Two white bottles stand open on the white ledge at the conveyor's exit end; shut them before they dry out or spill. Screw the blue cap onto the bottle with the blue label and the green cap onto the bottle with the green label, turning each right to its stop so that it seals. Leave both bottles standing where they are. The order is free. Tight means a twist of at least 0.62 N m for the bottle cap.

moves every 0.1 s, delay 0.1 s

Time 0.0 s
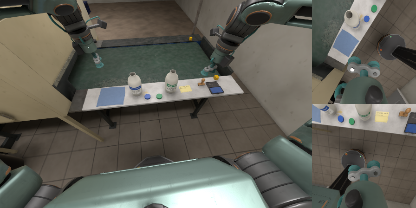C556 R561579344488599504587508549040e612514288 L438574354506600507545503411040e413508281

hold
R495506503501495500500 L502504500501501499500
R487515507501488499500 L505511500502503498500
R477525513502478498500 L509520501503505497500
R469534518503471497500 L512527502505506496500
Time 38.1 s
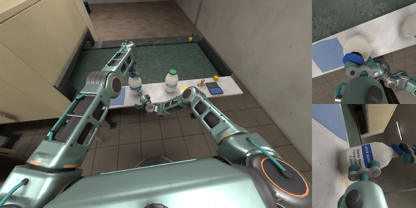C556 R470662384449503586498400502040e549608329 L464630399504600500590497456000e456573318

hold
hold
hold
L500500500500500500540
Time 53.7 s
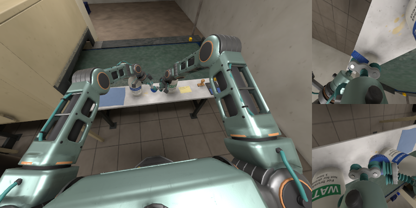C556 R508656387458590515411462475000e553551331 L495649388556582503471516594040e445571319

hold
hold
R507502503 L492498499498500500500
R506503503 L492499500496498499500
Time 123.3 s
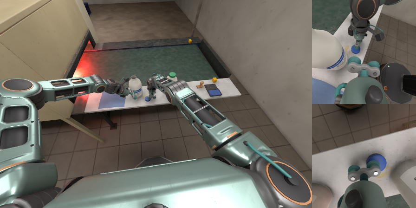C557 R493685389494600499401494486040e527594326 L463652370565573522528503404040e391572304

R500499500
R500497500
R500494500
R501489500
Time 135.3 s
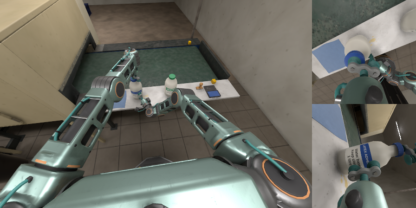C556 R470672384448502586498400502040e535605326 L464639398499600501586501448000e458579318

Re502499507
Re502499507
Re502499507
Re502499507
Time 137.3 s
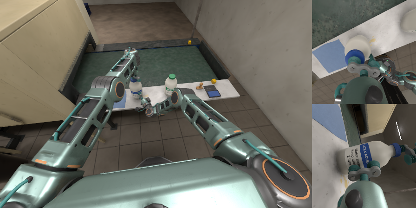C556 R470672384448502586498400502040e535604326 L464639398500600501586501448040e458579318

R496500509
R495500511
R495500510500500500460
R496499509 L500501500
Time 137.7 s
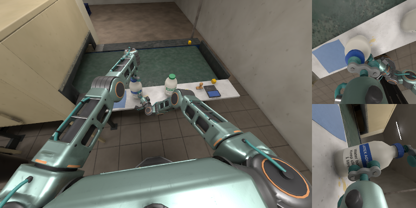C556 R468672388448502586499400501040e535606325 L464639398500600501586501448040e458579318

R497500507
R497500505 L500502500e497498501
R497500503 L500503500500500500460e497497501
R499499503e501500502 L500503500e498499500
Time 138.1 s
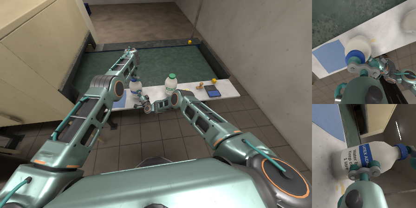C556 R467670391448502586498400501000e535605325 L464638399500600501586501448040e458576318

R499499503 L500502501
hold
L500503499
L500502500
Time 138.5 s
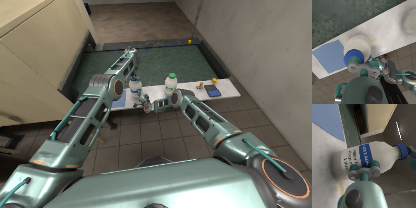C556 R466670392448502586498400501000e535606326 L464639399499600501586502448000e457576318

hold
hold
L500500500499500497530
L500499500
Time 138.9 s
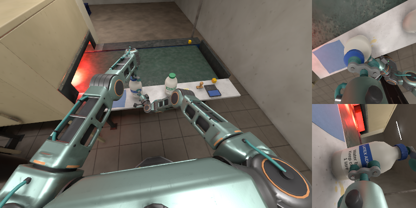C556 R466670392449502586498400502000e535606326 L464639399498600502586503448000e458576318

L499497500
L499494499
L498494501
L496496502
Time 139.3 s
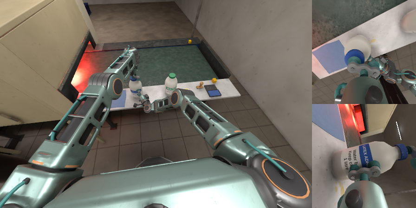C557 R466670391448502586498400501000e535606325 L464637399500600501586501448040e457575318

L495499503
L495499503501500500500
L497500502
hold
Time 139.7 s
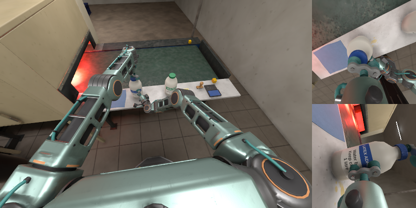C557 R466670391449502586498400501000e535606325 L462636400500600502586501448040e456577318

hold
hold
L499502500
L498506501501500500500
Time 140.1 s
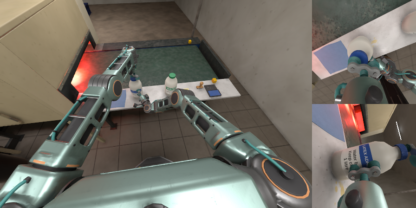C557 R466670391449502586498400501000e535606325 L462637400500600502586501448040e456577318

L498509501502500500500
L499510501
L500509500501501500500
L499509499501504500500
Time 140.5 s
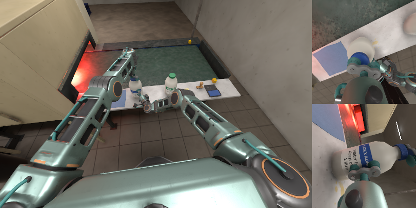C556 R466670391449502586498400501000e535606325 L462640401500600504585502448040e456579318

L499508499500509500500
L498508498499515500500
L498510497498519500500
L498511498498520500500
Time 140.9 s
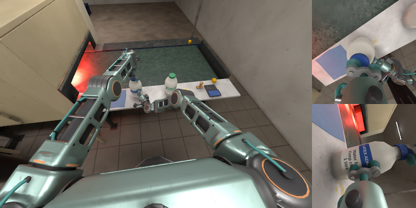C556 R466670392449502586498400501000e535606326 L461642401500600504576502435040e455578318

L498513498498520500500
L497513498499519500500
L497514498498520500500
L497514498498520500500
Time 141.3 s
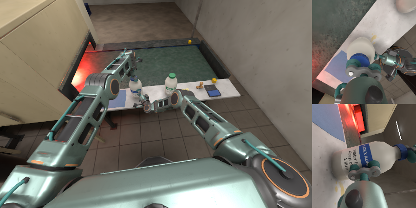C556 R466670392449502586498400501000e535606326 L461642401500600503556502417040e453576319

L497515498498520500500
L497515497498520500500
L497515498498520500500
L496515498498520500500
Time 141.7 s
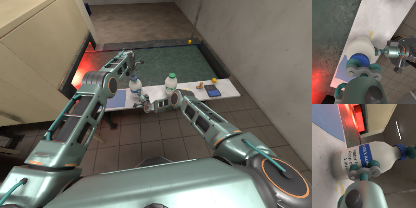C556 R466670392449502586498400501000e535607326 L460642400500600502530502405040e452574319

L496515498498520500500
L496515499498519500500
L496515499498519500500
L496515499498520500500
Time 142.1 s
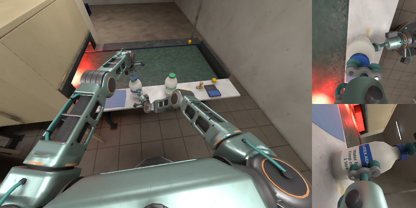C556 R466670392449502586498400501000e535606326 L459642400500600502503502400040e451573320

L497515499498520499500
L496515499498520499500
L496515499499520500500
L496515499499519500500
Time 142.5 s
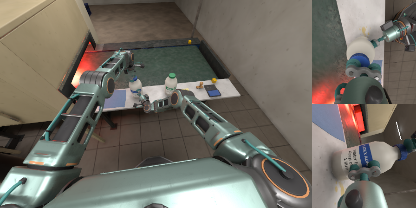C556 R466670392449502586498400501000e535606326 L458642400500600502474502403040e449574320

L496514499498519500500
L496515500498519500500
L496515500499520500500
L497515500499520499500
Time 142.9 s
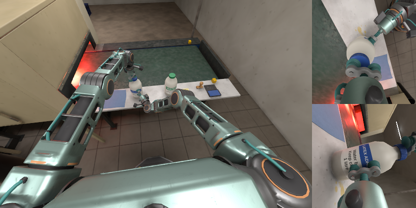C556 R466670392449502586498400501000e535606326 L457642401500600502448501414040e448576320

L497515500499520499500
L496515500499519500500
L496516500500519500500
L497515500500519500500
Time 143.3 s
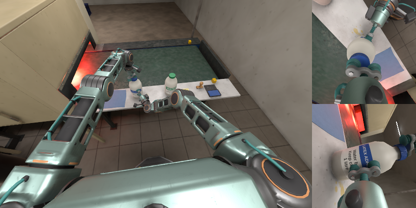C556 R466670392449502586498400501000e535606326 L456642401500600503427502432040e447579320

L497515500499520500500
L496515500499520500500
L496515500500519500500
L497515500500519500500
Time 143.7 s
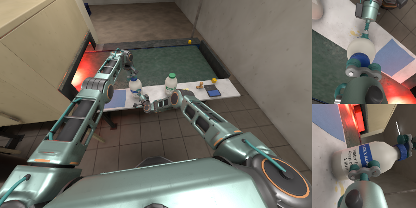C556 R466670392449502586498400501000e535606326 L456642402501600504410502456040e445582320

L497516500500520500500
L497516500500520501500
L497515500500519501500
L497515500500519500500
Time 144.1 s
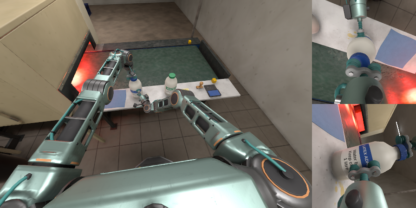C556 R466670392449502586498400501000e534606326 L455642403500600506402501482040e445584319

L497516501500519500500
L497516501500520501500
L498516500500516501500
hold
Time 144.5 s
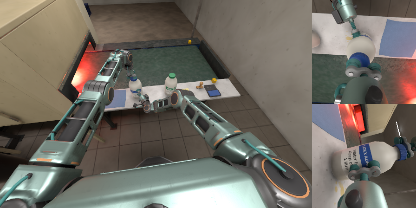C556 R466670392449502586498400501000e534606326 L455642404501600508400500510040e445586319

hold
L498500500e500491501
L498496498
L498487499e499474501
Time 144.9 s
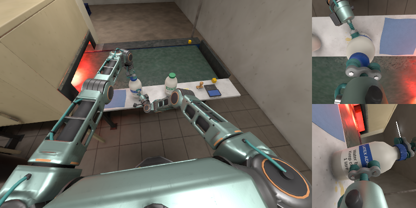C556 R466669392449502586498400502000e535605326 L455640404500600507401500513040e445583319

R500500500 L500479498499503500500
L507482497499517501500
L514493494498531501500
L515499495497533501500e508505500
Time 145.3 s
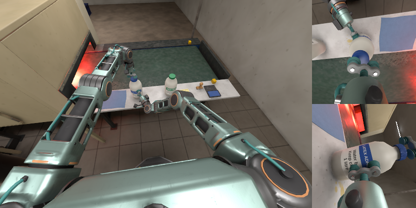C556 R466671391449502586498400501000e535608325 L457637403501600506404499529040e446578319

L513500496498527501500e508502500
L509500497499518501500e506499500
L505499498499510501500e504497500
Le502499500
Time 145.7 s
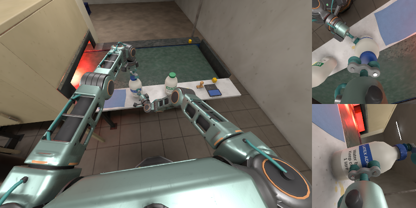C557 R466669391448502586498400502000e535605326 L462634401500600502420499560040e448577319

L500501499500501500500
hold
hold
hold
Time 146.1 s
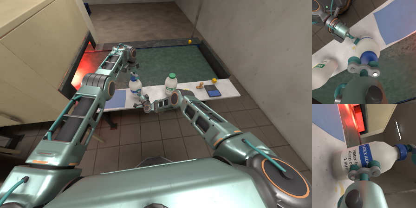C557 R466670391448502586498400501000e535606325 L462635401500600502421499562040e449577319

L500502500
L499505500499500500500
L499509500499501500460
L499513500500503500500
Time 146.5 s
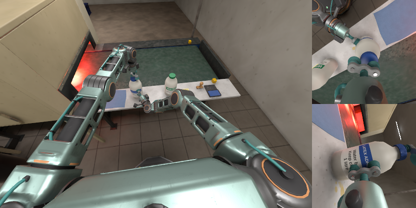C557 R466670391448502586498400501000e535606325 L462637401500600501421500562040e449579319

L499512499501507500500
L499506498502513500500
L498502498501517500500
L498503498500519500500
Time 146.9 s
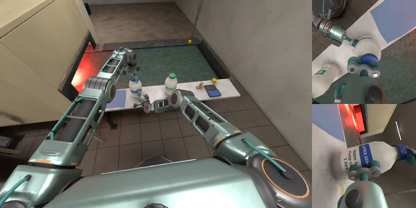C556 R466670392448502586498400501000e535607325 L461640401500600503431498572000e448581319

L497505498499520500500
L497508498499520500500
L497511498498519500500
L497514498498519500500
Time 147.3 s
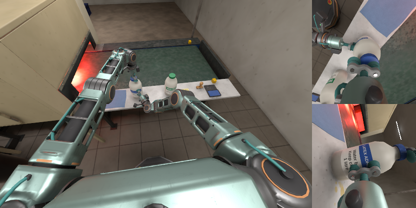C556 R466670392449502586498400502000e535607326 L461640401499600504453496588000e447582319

L497516498497517499500
L497517498497512499500
L498517498497508500500
L498516497497507500500
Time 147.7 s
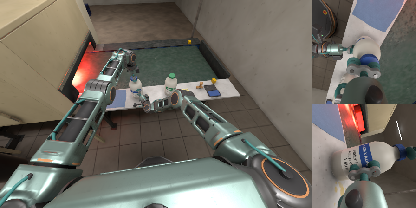C556 R466670393449503586498400502000e535607326 L460641401500600504472496596000e447585320

L498516497497507500500
L497517497497507499500
R500502502500500500500 L500502502500499500500
hold
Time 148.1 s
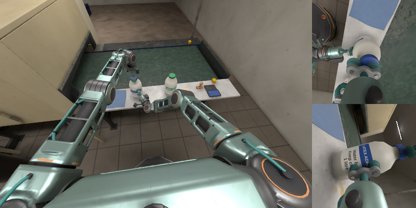C556 R466670393449502586498400502000e535607326 L460642401500600504480496598000e447585320

L500501502
hold
hold
L500500499498500500530
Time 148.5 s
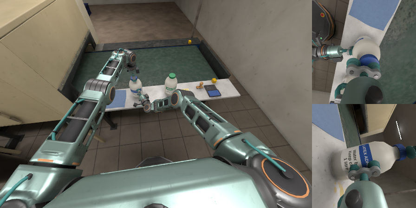C556 R466670393449502586499400502000e535607326 L460641401499600505477495597000e447584319

L500499499e502494500
L500495499e502488501
L500492499e501485501
L500490499
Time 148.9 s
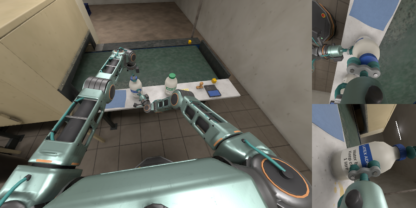C556 R466670392449501586499400501000e535606325 L460640401499600504477496597040e448581319

L500488500500499500500
R500501499 L501493498499491499500
R500501498 L501497498498481499500
R500501496 L503501497498470499500
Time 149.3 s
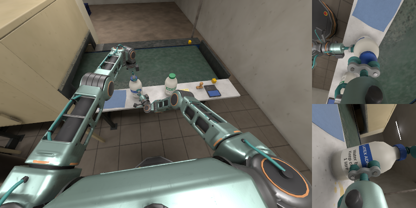C556 R466671392449502586498400501000e535607325 L460637401500600503469497595040e448577319

R500501494 L504501496498463499500
R500501494 L503500496498465499500
R500501495 L502500496498472499500
R500501496 L501500498498482500500
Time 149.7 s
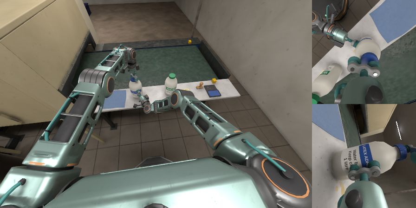C556 R466671391449502586498400501000e535607325 L462637399501600500428500569040e450572319

L501500499499490500500
hold
hold
hold
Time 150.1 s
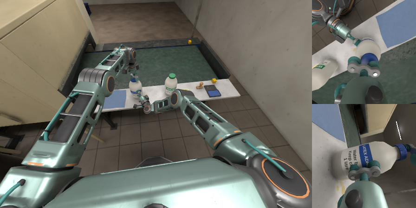C556 R466671390449502586498400501000e535606325 L462637399501600499419501559040e450571319

L500501500
L500504501
L500508502
L500511501
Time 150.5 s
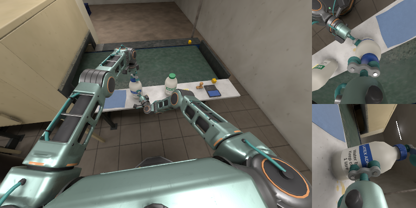C556 R466671390449502586498400501000e535606325 L462638399501600499419501559040e451572319

L500512500501500500500
L500511500501503500500
L499509500501506500500
L498510499500512500500
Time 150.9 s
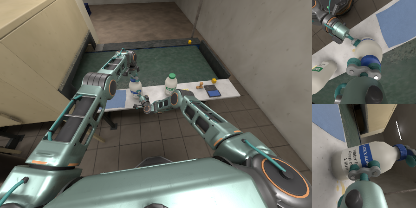C556 R466671390449502586498400501000e535606325 L462642399501600500421501561040e451576319

L498510498499517500500
L497513498498519500500
L497515498499520500500
L497516498499520500500
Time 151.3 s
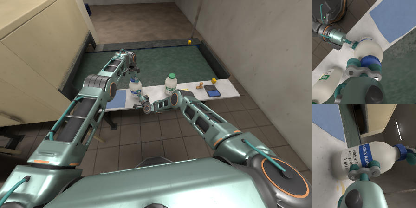C556 R466671391449502586498400501000e535607326 L462643400501600500437500578040e450579320

L497517498498520500500
L497518498498520500500
L496518498498519500500
L496518499498520500500
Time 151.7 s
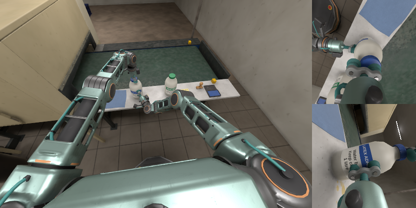C556 R466671391449502586498400501000e535607326 L461643400500600501461499592040e448580320

L496518499497520500500
L496519498497520500500
L496519498498520500500
L497519499498520500500
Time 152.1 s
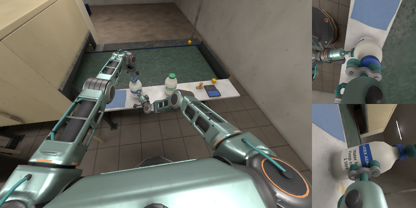C556 R466671392449502586498400502000e535607327 L460643399500600501489499599040e447583320

L497518499497519500460
L497518499497519500500
L497518499497520500500
L497518500497520500500
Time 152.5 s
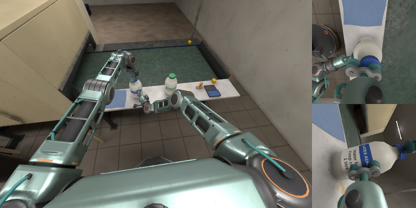C556 R466671391449502586498400502000e535607326 L459643399499600501516499599000e446584320

L497518500497520500500
L497518499497521500500
L497519499497521500500
L497519499497521501500
